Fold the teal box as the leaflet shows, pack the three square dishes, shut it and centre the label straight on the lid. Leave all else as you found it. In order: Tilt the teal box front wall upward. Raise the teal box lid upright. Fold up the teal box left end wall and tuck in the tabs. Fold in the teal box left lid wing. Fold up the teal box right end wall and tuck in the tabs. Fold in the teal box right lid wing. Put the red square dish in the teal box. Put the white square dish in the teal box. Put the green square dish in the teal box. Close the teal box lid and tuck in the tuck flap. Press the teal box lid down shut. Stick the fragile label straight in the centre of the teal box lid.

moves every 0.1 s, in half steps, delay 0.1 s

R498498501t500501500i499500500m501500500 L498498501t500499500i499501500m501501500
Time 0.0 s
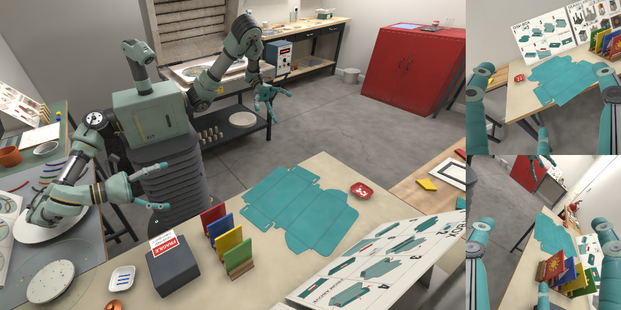C539 R437621372583525550554486417142t500418647i571541647m429541647e334644366 L537615467531527409410477462142t500582647i571459647m429459647e510542481

R498492501t500505500i496498500m504498500 L498492501t500491500i492505500m508505500
R498482501 L498482501t500488500i490506500m510506500
R499478503t500504500i496498500m504498500 L497478502t500489500i491505500m509505500
Rt500503500i497498500m503498500 L498482504t500498501i495503501m505503501
Rt500503500i497498500m503498500 Lt500488502i482510502m518510502
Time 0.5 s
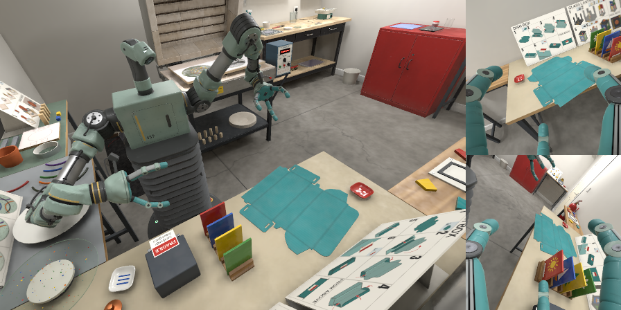C539 R437620372583525550554487417138t500423647i567539647m433539647e335644365 L537614467531528409410477462128t500572647i562464647m438464647e509541481

Rt500503500i497498500m503498500 Lt500501500i499500500m501500500
R497496502t500503500i497498500m503498500 Lt500501499
Rt500503500i497498500m503498500 Lt500498499i497502499m503502499
Rt500503500i497498500m503498500 Lt500500499i503498499m497498499
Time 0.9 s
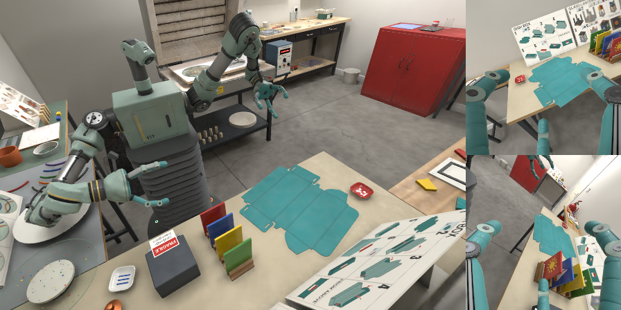C539 R437618372583525550554487417128t500427647i562536647m438536647e335643365 L537612468531528409410477462115t500568648i555468648m445468648e508540481

Rt500503500i497498500m503498500
Rt500503500i497498500m503498500 Li506497499m494497499
R498496504t500503500i497498500m503498500 L497494502
Rt500503500i497498500m503498500
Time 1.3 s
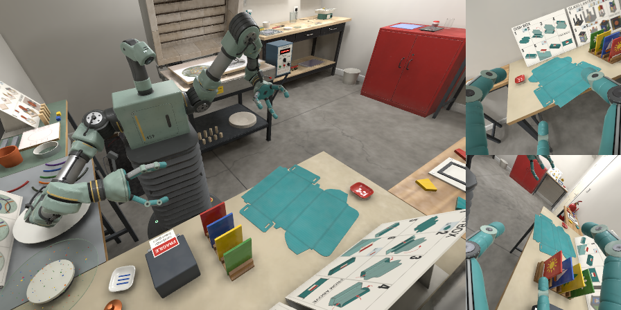C539 R437618372583525550554487417119t500432647i558534647m442534647e335643365 L537612468531528409410477462118t500568647i558467647m442467647e508540481

Rt500503500i497498500m503498500
R497496502t500503500i497498500m503498500
Rt500503500i497498500m503498500
Rt500503500i497498500m503498500
Rt500503500i497498500m503498500
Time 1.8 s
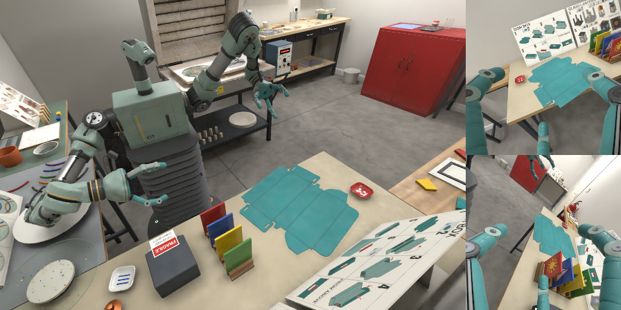C539 R437618372583525550554487417108t500437647i554531647m446531647e335643365 L537612468531528409410477462120t500568647i559466647m441466647e508540480

Rt500503500i497498500m503498500
Rt500503500i496498500m504498500
R498494501t500503500 L497494502
R498484501t500503500i496498500m504498500e502486499 L497484502e500488496
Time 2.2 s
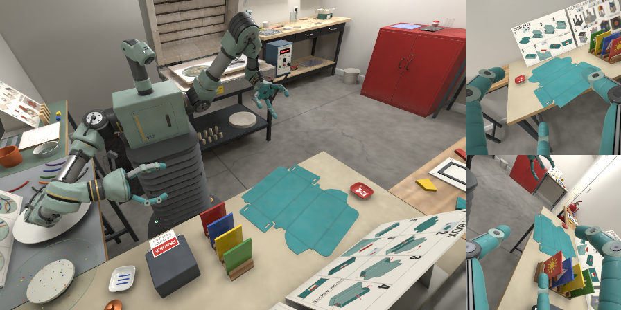C539 R436618372583525550554487417100t500440647i550528647m450528647e335643365 L537612468531528409410477462120t500568647i559466647m441466647e508540480

R498468501t500503500i496498500m504498500e502472499 L497468502e501472495
R499450503t500503500i496498500m504498500e503454501 L499452503e501456495
R498436504t500503500i496498500m504498500e503442498 L499436503e498444492
R498430504t500503500i496498500m504498500e503436498 L499430503e495440491
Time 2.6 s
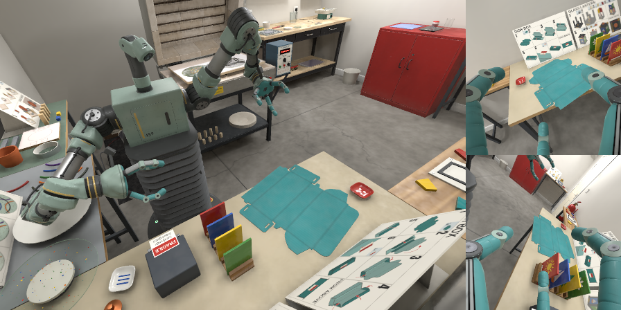C539 R437613372583525550554487417091t500444647i546526647m454526647e335639365 L537607468531528409410477462120t500568647i559466647m441466647e507537480

R498430501t500503500i496498500m504498500e503436498 L498428501e492438491
R498434501t500503500i496498500m504498500e503438498 L497434502e496440493
R498438501t500504500i496498500m504498500e503440498 L497438502e499442494
R499442503t500504500i496497500m504497500e503444501 L498442504e504446495
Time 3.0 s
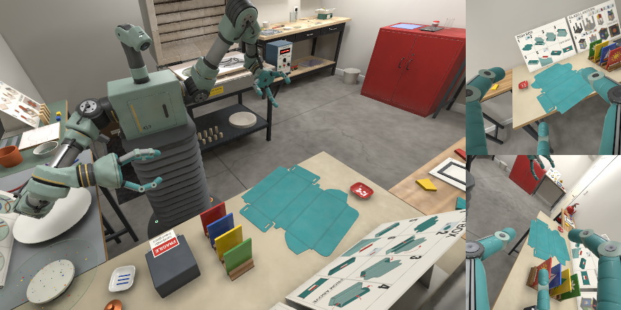C539 R437603372583525550554487417082t500448647i541524647m459524647e335630365 L537597468531528409410477462120t500568647i559466647m441466647e506527480

R499440503t500504500i496497500m504497500e502442499 L499440503e501444495
R498440504t500505500i496497500m505497500e502442499 L499440503e501444495
R497440502t500505500i495497500m505497500e502442499 L498440501e500444493
R497440502t500505500i495498500m505498500e502442499 L498440501e500444493
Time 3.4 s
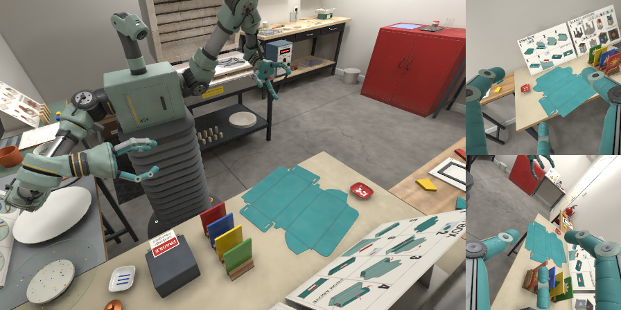C539 R437595372583525550554487417072t500452647i537521647m463521647e335621365 L537589468531528409410477462120t500568647i559466647m441466647e506518480

R498442501t500505500i495497500m505497500e503444501 L498440501e503446494
R498442501t500505500i495497500m505497500e503444501 L498440501e503444494
R498444501t500505500i495497500m505497500e501444502 L497444502e507446496
R498450501t500506500i495497500m505497500e499448503 L497452502e513450499
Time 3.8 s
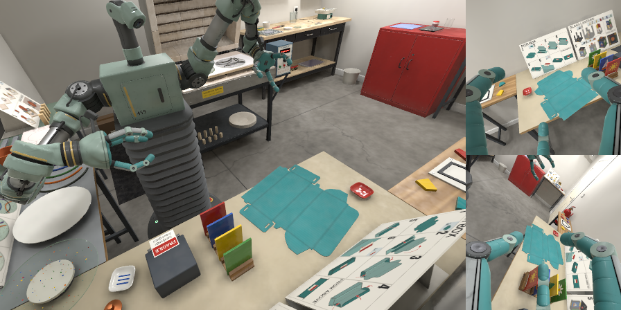C539 R437585372583525550554487417058t500460647i531518647m470517647e335612365 L537579468531528409410477462120t500568647i559466647m441466647e506509480

R498464504t500506500i495497500m505497500e499462503 L498466504e513464499
R498480504t500506500i495497500m505497500
Rt500506500i495497500m505497500
Rt500506500i495497500m505497500
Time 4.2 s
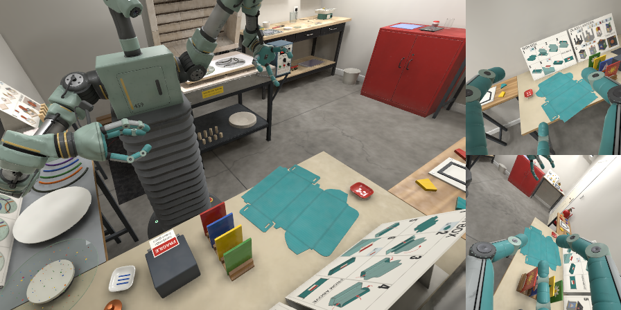C539 R436580372583525550554487417044t500467647i525514647m475514647e335605365 L537574468531527409410477462120t500568647i559466647m441466647e508502481

Rt500506500i495497500m505497500
Rt500506500i495497500m505497500
Rt500506500i495497500m505497500
Rt500506500i495497500m505497500
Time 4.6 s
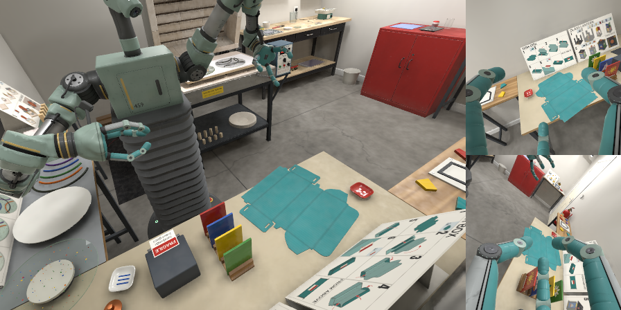C539 R436580372583525550554487417030t500475647i519511647m481511647e334605365 L537574468531528409410477462120t500568647i559466647m441466647e508502481

Rt500506500i494497500m505497500
Rt500506500i494497500m506497500 L498496501 B500501500
Rt500506499i494497499m506497499 B500506501
Rt500506499i494497499m506497499 B500515502
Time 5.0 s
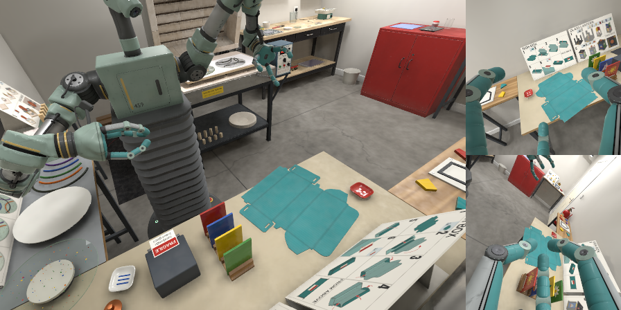C539 R437580372583525550554487417015t500482647i513507647m487507647e335605365 L537574468531528409410477462120t500568647i559466647m441466647e508502481

Rt500505500i495497500m505497500 B501526504
Rt500504500i496497500m504497500 B501537506
Rt500504500i495497500m505497500 B501546507
Rt500505500 B501554508
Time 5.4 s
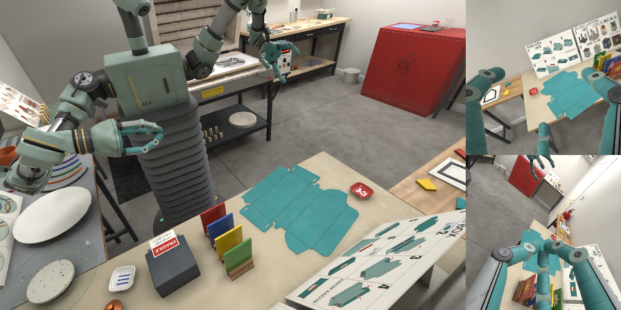C539 R447580377582525551555487418003t500488646i507504647m493504647e345605368 L547573474533528410411477461120t500568647i559466647m441466647e517502486

Rt500505500 B501560509
Rt500505500 B501564510
Rt500502499i495497498m505497498 B501566510
Rt500504498i492496496m508496496 B501566510
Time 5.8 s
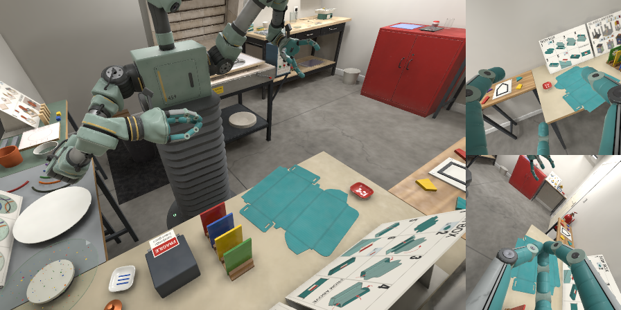C539 R473580389581525553557486419000t500492648i507504648m493504648e368605377 L570574488535528410412477459120t500568647i559466647m441466647e537502498

B501564509
B501560509
Ri493496496 B501555508
B501548507
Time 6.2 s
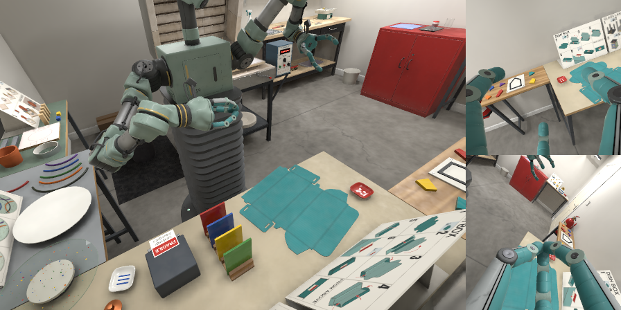C539 R499580402579525555559487421000t500492647i506503648m494503648e394605387 L593574504537528411413477457120t500568647i559466647m441466647e560502513

B501539506
Rm507496496 B501528505
B501518503
hold
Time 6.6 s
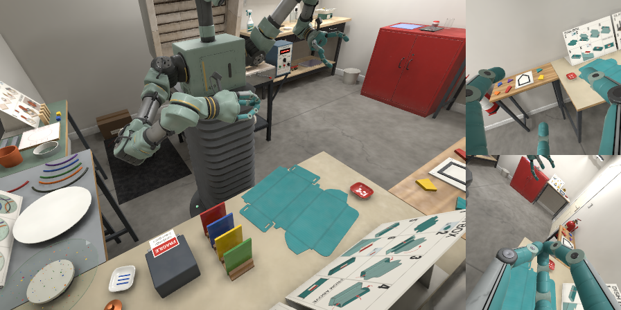C539 R514580410579525556561487422000t500492647i506503648m494503648e410605394 L606574513538528412414476455120t500568647i559466647m441466647e574502523

Ri494496496m506496496
hold
hold
hold
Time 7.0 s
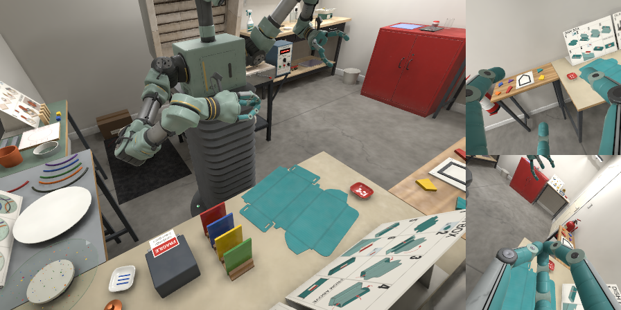C539 R513580409579525556560487422000t500492647i506503648m494503648e412605395 L606573513538528412414477455120t500568647i559466647m441466647e576502524

hold
hold
hold
hold
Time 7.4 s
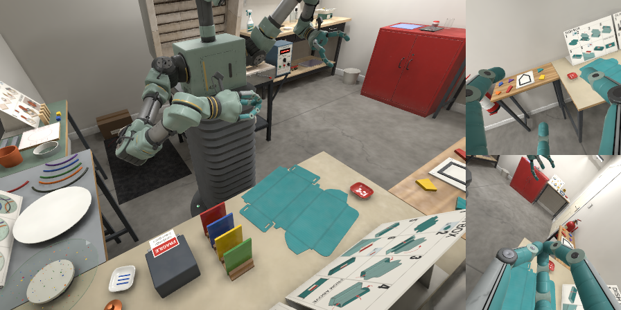C539 R514580410579525556561487422000t500492647i506503648m494503648e413605395 L607574513538528412414477455120t500568647i559466647m441466647e576502524

hold
hold
Ri495497496 L498500504
Rm505497496 L500502507503500501500
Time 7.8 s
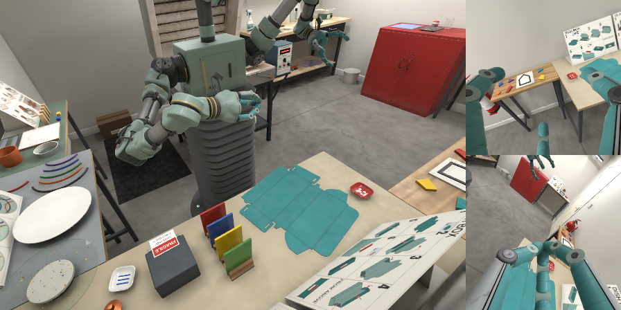C539 R514580410579525556561487422000t500492647i506503648m494503648e413605395 L606574513538528412414477455120t500568647i559466647m441466647e576502524

Rt500504498 L501506509504498502500
L501508513507498505500
L500510516510496506500
L500514521513496506500
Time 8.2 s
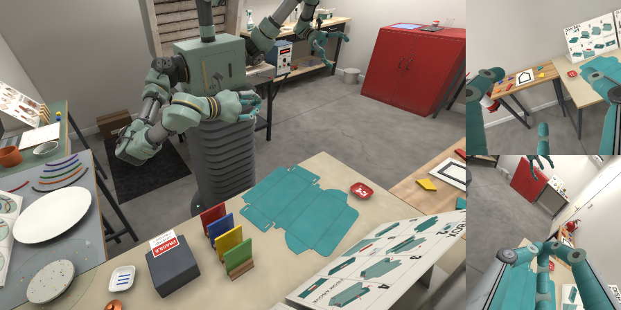C539 R514580410579525556561487422000t500492647i506503647m494503647e413605395 L607575514539530413414476454120t500568647i559466647m441466647e577503523

L500516523516496507500
L500520528518496508500e518524464
L501522534521494509500e521528460
L499522538522494510500e523532456
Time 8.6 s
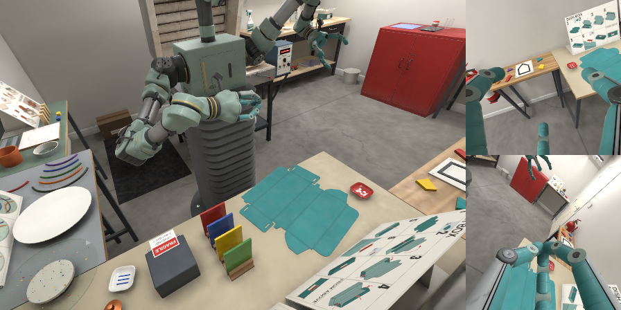C539 R514580410579525556561487422000t500492647i506503647m494503647e413605395 L607578518539539417416477450120t500568647i559466647m441466647e578505520

L499524542525492511500
L498524545528492512500
L499522549530490512500
L496522553534490515500e525546448
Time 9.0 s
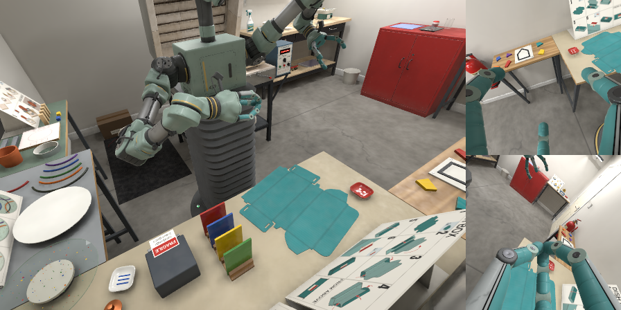C539 R514580410579525556561487422000t500492647i506503647m494503647e413605395 L607583524540552424420480444120t500568647i559466647m441466647e582509515

L494520557537490516500e528554444
L493516560540490516500e530560443
L491512561541488518500e530564443
L491508563543488519500e530568443
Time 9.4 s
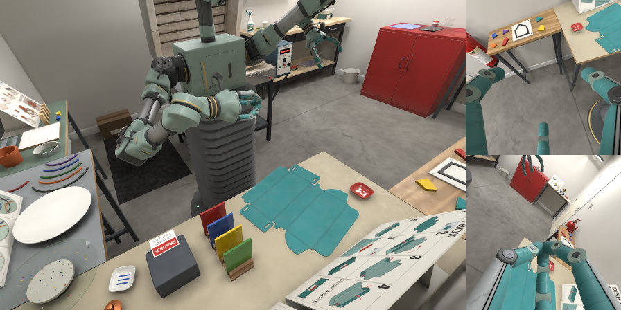C539 R514580410579525556561487422000t500492647i506503647m494503647e413605395 L607587533538569438424485436120t500568647i559466647m441466647e586516508

L489502564546486520500e528574444
L487496565549486518500e527582443
L486490564552486518500e525588444
L485482562555486519500e524594446
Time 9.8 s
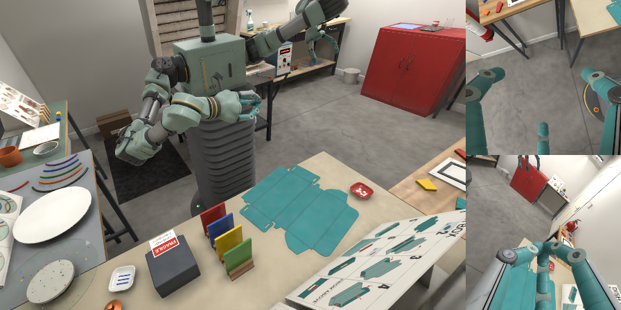C539 R514580410579525556561487422000t500492647i506503647m494503647e413605395 L605588543534585460430494428120t500568647i559466647m441466647e591526500

L485476557557484518500e524602449
L484468553559484519500e520606451
L483462547561484518500e518612455
L484454540564484518500e515618459
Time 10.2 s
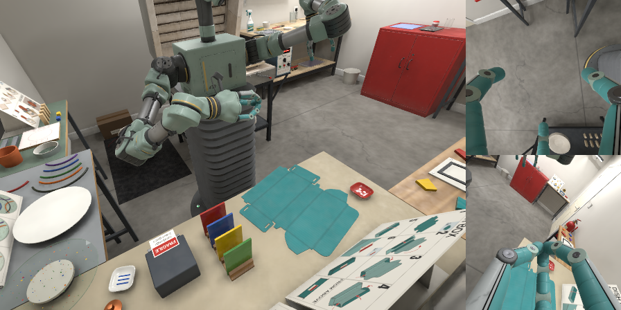C539 R514580410579525556561487422000t500492647i506503647m494503647e413605395 L603585553527596490436510423120t500568647i559466647m441466647e594540493

L486448531566484517500e512620465
L489442520568484518500e510630469
L489438509572484516500e505632476
L489436497575486514500e501640481
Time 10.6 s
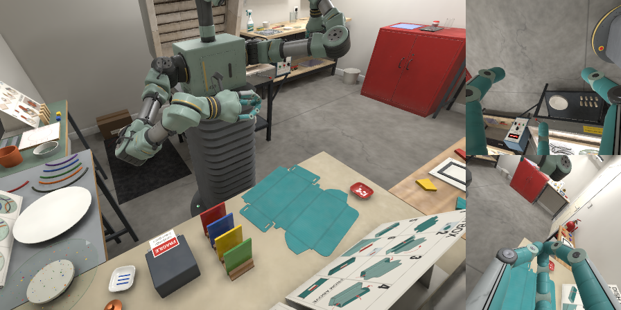C539 R514580410579525556561487422000t500492647i506503647m494503647e413605395 L601578558518596522440528425120t500568647i559466647m441466647e597558488

Rt500503498 L489432485580490514500e497642490
L488426472584496518500e495642503
Rm505497497 L486416460592504523500e493642516
L481408447600512532500e491638528
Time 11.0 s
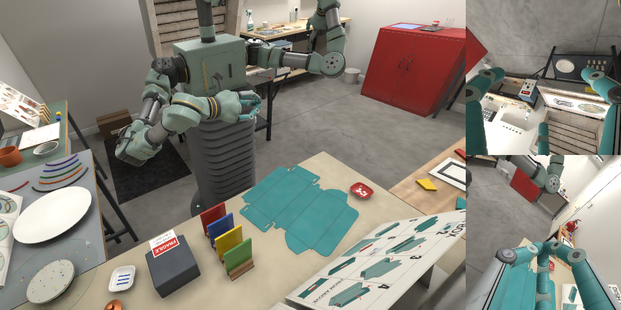C539 R514580410579525556561487422000t500492647i506503647m494503647e413605395 L599566558507576564441555441120t500568647i559466647m441466647e597579486

Ri495497497 L475402433606520543500e491628540
L469400419608522555500e493614548
L464402403607520565500e495600556
L460410387608512574500e498584561
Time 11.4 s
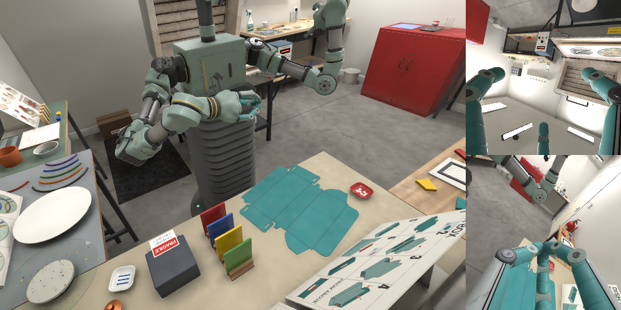C539 R514580410579525556561487422000t500492646i506503647m494503647e413605395 L596552550503538592426563477120t500568647i559466647m441466647e596599492

L455422371608500578500e497578567
L452440357611488579500e495576570
L449464340612478578500e494570573
L444490329612466574500e494566577
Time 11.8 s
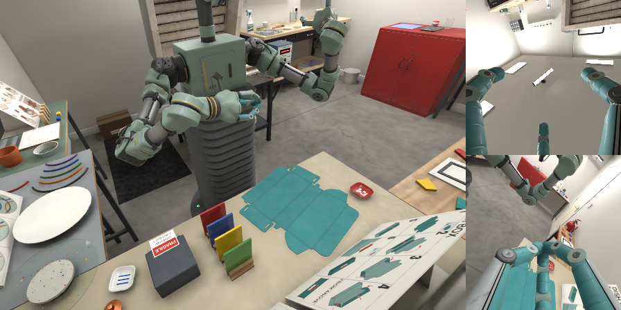C539 R514580410579525556561487422000t500492646i506503647m494503647e413605395 L589537528503475597404526510120t500568647i559466647m441466647e596611501

L441518319614456568500e493560583
L436546315617446559500e492554586
L432572311620438548500e492546590
L426594305627432535500e493538592
